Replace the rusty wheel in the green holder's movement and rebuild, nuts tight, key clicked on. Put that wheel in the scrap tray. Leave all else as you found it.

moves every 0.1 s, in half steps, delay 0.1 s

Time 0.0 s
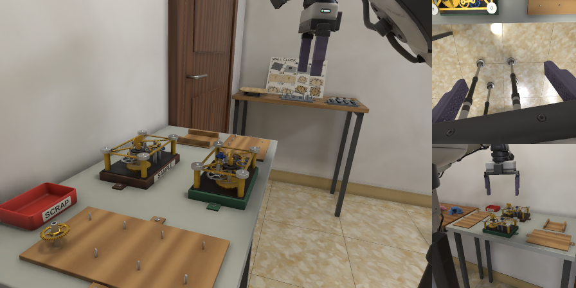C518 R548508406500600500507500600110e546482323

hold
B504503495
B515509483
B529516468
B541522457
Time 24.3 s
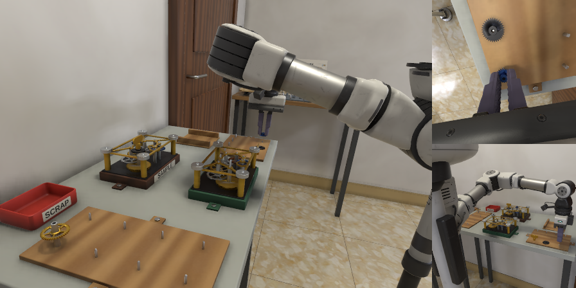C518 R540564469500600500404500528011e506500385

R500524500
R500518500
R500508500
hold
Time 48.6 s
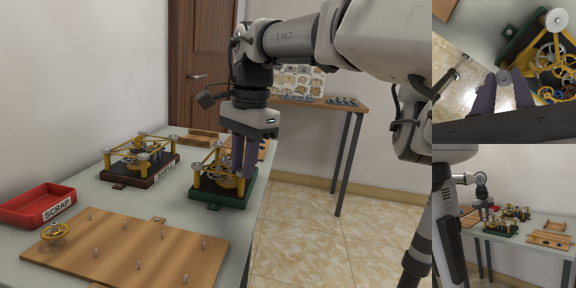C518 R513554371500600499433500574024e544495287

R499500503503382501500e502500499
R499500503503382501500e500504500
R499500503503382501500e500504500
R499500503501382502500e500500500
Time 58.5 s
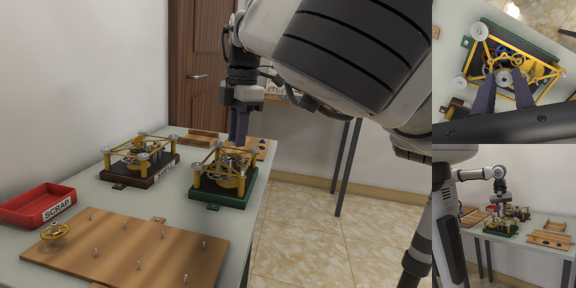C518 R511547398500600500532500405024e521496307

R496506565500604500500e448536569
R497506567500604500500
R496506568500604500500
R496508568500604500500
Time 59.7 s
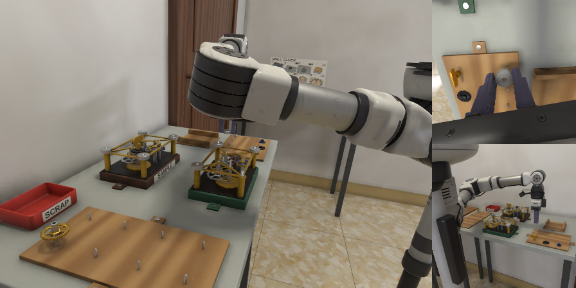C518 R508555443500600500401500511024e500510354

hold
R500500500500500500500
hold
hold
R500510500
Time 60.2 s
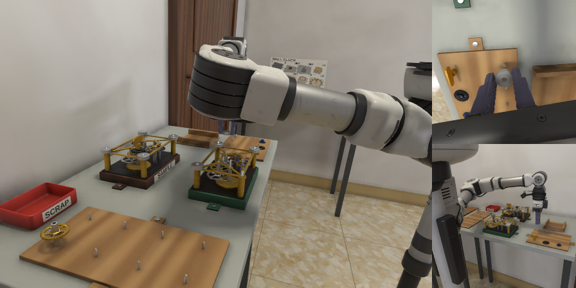C518 R508556444500600500401500512024e500511356

R500522500
R498534501
R498538501
R500534500
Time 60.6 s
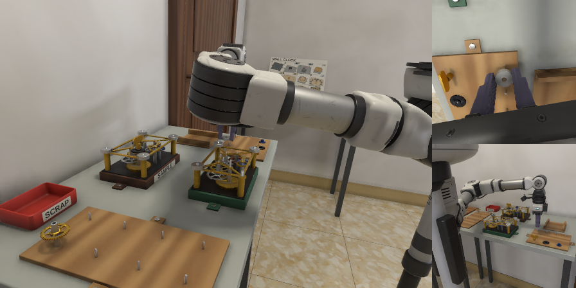C518 R508562445500600500401500511024e499513356

R500526500
R500520500
R500516500
R500514500
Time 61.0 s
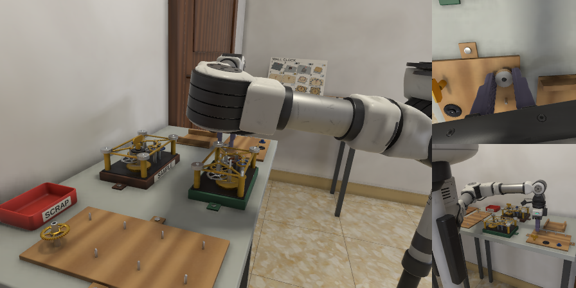C518 R508567445500600500401500511024e499515355

R500514500
hold
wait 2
R500502500500500500510
R500502500500500500508
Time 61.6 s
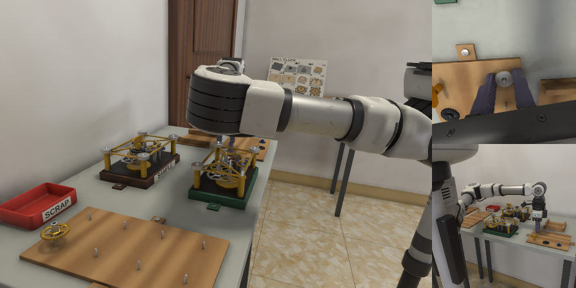C518 R508569445500600500401500511024e499517355

hold
hold
hold
hold
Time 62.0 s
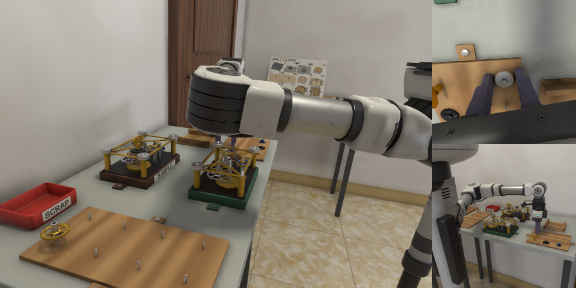C518 R508570445500600500401500511032e499517355

R500496500
R500492500
R500482500
R500474500
R498466494500518500500
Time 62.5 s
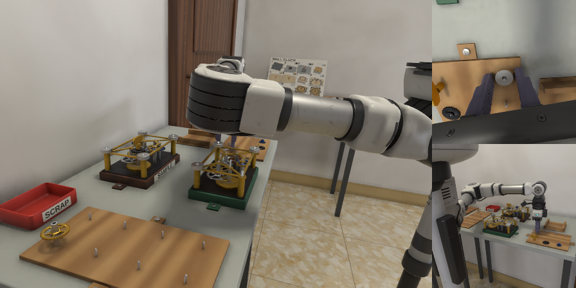C518 R508568445500600500401500511032e499516355

R495458482500552500500e502492482
R493458468500582500500e503500472
R493464461500600500500e505488465
R491468458497610499500e508474458
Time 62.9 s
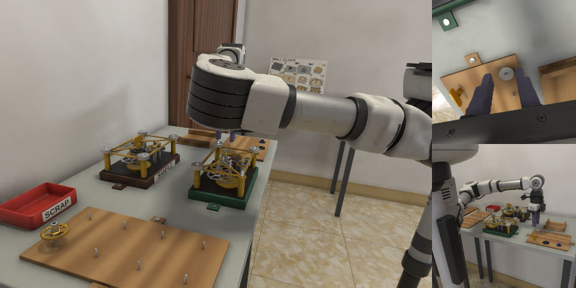C518 R507560441500600500410500544032e499514352

R492472460497614499500e507482461
R490476461500614500500e512474461
R490480461500612500500e510486462
R492480460498612501500e514478459
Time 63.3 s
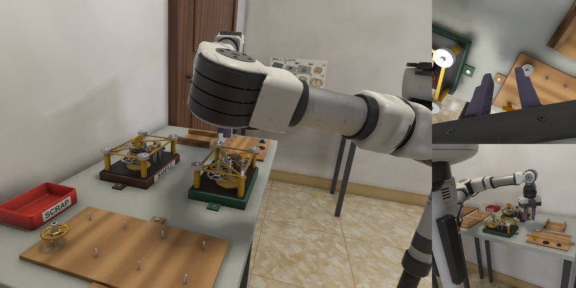C518 R505553432500600500472500596032e501509343

R491480458497614499500e512488461
R489480452497614499500e517480454
R489484445499614498500e518490449
R488492447500596500500e514512449
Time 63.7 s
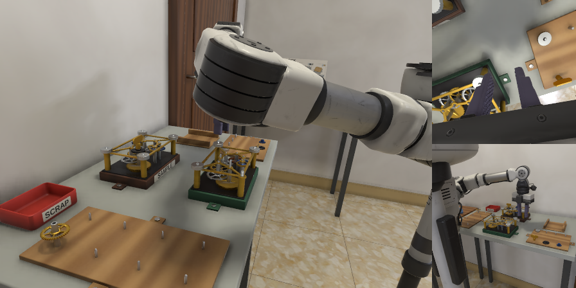C518 R503549423500600500553500585032e504506334

R492506460500562500500e509524463
R495514475498530501500
R498508489498510501500
R499502498500502500500
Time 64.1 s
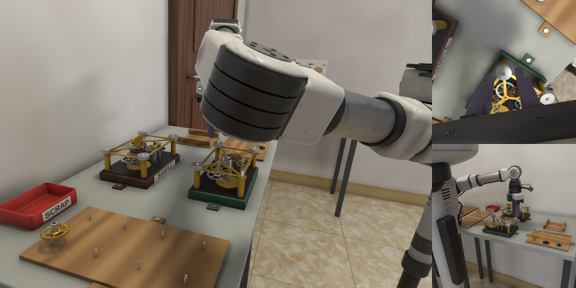C518 R501549414500600500587500549032e507509326

R500500500
hold
hold
R503510501
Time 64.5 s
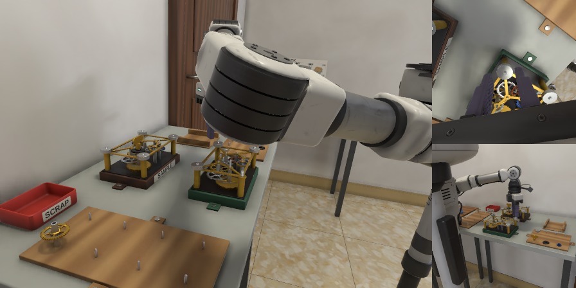C518 R501550413500600500588500548032e507509325

R503520501
R502524499
R500522500500500500480
R500514500
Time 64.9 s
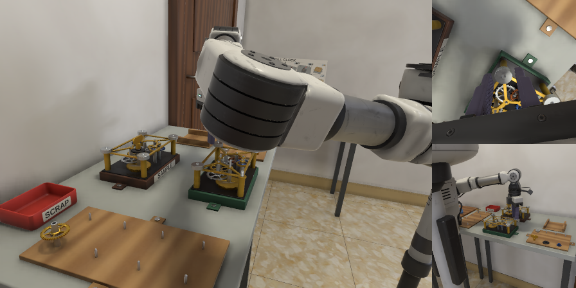C518 R502554413500600500588500548032e506511325

hold
hold
hold
hold
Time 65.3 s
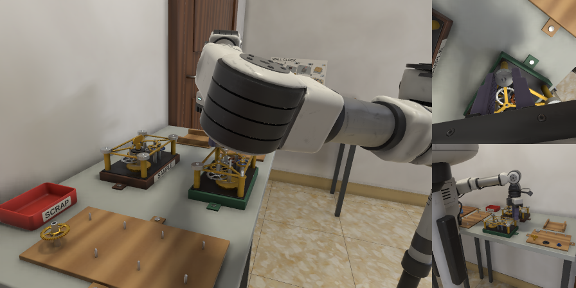C518 R501555413500600500587500548023e506512325

R501498502500492500500
R501498502500452500500
R500498500500406500500
R500498500502382499500
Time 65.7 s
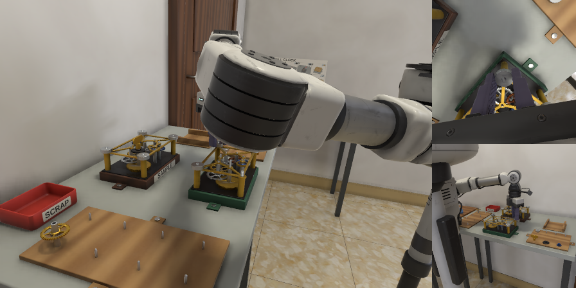C518 R501555413500600500574500568023e507511325

R501498502502378499500
R501498502502380499500
R501498502502380499500
R501498502503380501500
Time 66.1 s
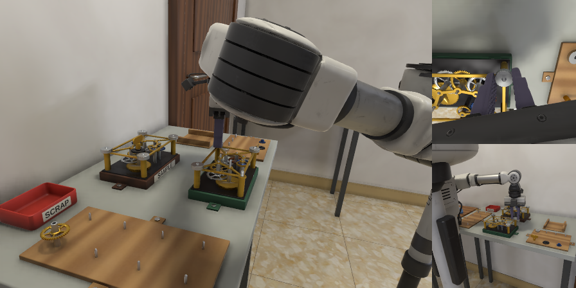C518 R501555413500600499493501600023e508503324

R501498502503380501500e516454499
R501498502503380501500e509476499
R501498502503380501500e503494498
R501498502503380501500e497510499
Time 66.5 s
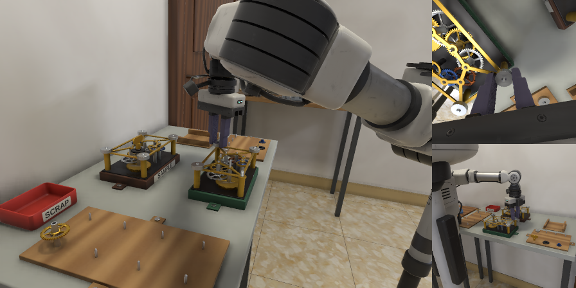C518 R501555413500600499418501557023e511496324

R501498502503378501500e501502497
R499498503501378502500e502496499
R499498503501380502500e500500500
R499498503501380502500e503494501
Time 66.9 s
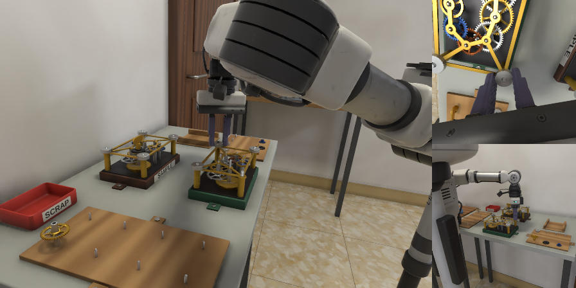C518 R502555413501600499404500472023e511496324

R499498503501380502500e500500500
R499498503501380502500e500498500
R499498503501380502500e497506499
R498498501501380502500e503496501
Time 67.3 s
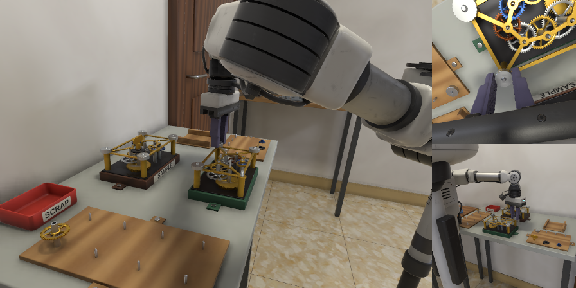C518 R502555413501600500462500408023e511496324

R498498501501380502500e500504500
R498498501501378502500e500500500
R498498501501378502500e497506499
R498498501501380502500e501496502
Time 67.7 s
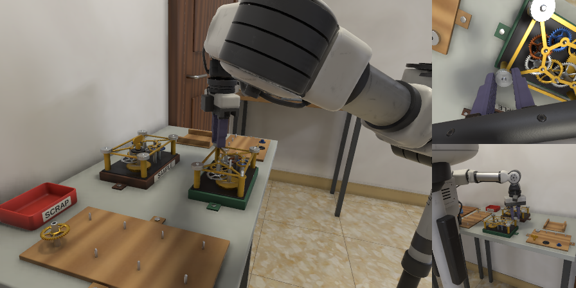C518 R502555413501600500548500412023e511496324

R498498501501388502510
R498498501501428502507
hold
hold
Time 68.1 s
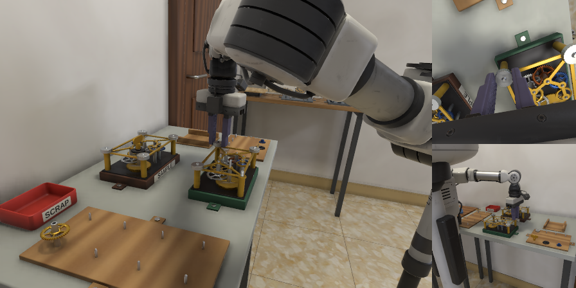C518 R501554414500600500591500460030e512493324

R500500500500508500500
R502500499500548500500
R502500499498592501500e486538500
R500500500498614501500
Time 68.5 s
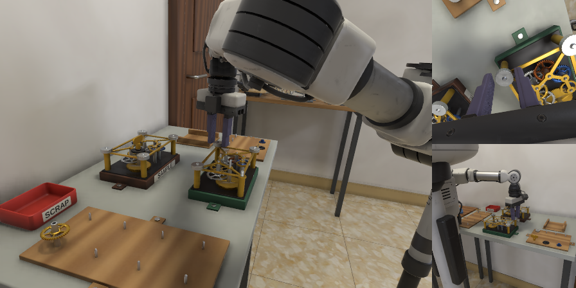C518 R501554413500600500579500439030e512494324

R500502500500618500500
R500500500500618500500
R500500500498618501500
R500500500498616501500e488536508
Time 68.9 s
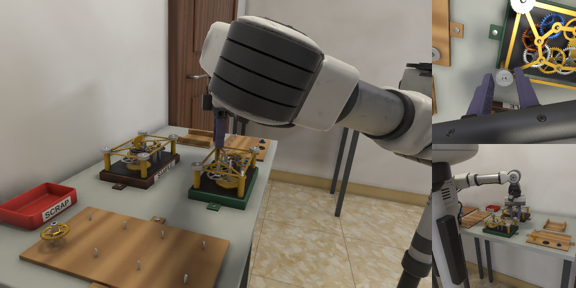C518 R502554413500600500504500400030e509503324

R500502500499616498500
R500502500499618498500
R500500500500618500500e500500500
R500500500500618500500
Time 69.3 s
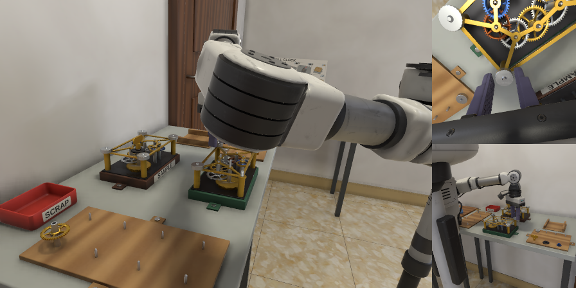C518 R501555413500600500426500433030e507511325

R500498500500618500500
R500500500500616500500e502494499
R500500500498616501500
R500500500498618501500e498504501
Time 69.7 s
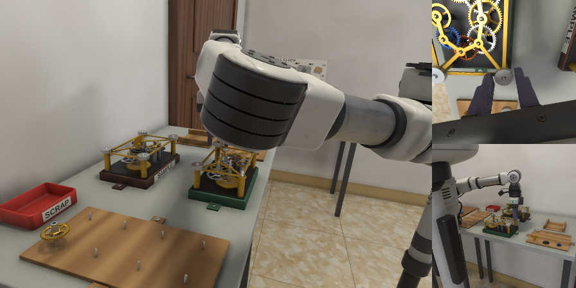C518 R501554413500600500401500513030e507510325

R501502502499618498500e502494499
R500500500499618498500
R500498500500618500500e499506498
R500500500500616500500e502494499
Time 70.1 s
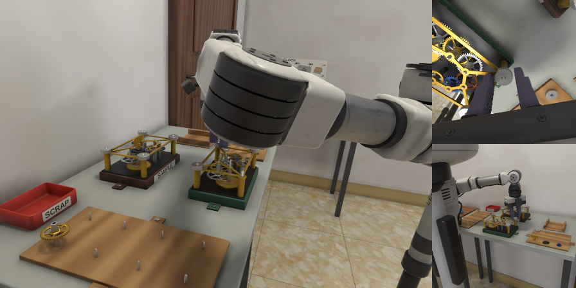C518 R502554413500600500446500584030e507510325

R499500498500616500500
R500500500500618500500e500500500
R498502501500618500500e503488501
R500500500498618501500
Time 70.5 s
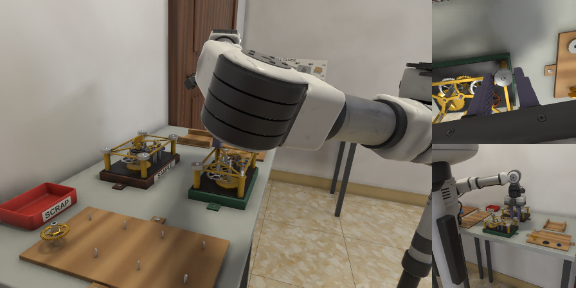C518 R501554413500600500530500595030e507511325

R500500500498610501489
R500500500500568500500
R500500500500524500500
R502498499500504500500
